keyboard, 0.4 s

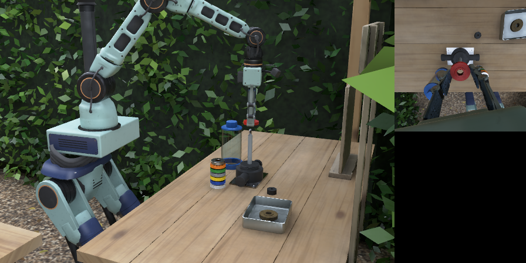R 187 353 1455, -1 100 0, -18 0 -98, 52. Base. Camera 1344, 0 26 96, 100 1 0

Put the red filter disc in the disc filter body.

> f14 x9
